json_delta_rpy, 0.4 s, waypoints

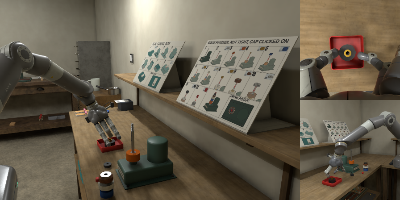R 575 503 73, 44 -8 -90, -9 -100 4, 49, tips 0 -42 168, 30 125 157, 0 30 160, -30 121 160. Camera 264 -660 543, 42 88 -23, 90 -43 0

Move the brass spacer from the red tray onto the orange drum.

{"arm": {"position": {"x": 1.2, "y": 4.2, "z": -0.8}, "rotation": {"roll": 0.5, "pitch": -0.2, "yaw": 0.0}, "grip": 0.27, "thumb": {"thumb_x": 0.0, "thumb_y": 3.5, "thumb_z": -4.5}, "index": {"index_x": 0.0, "index_y": -1.5, "index_z": 0.5}, "middle": {"middle_x": 0.0, "middle_y": -3.3, "middle_z": -0.5}, "ring": {"ring_x": 0.0, "ring_y": 3.9, "ring_z": -3.8}}}
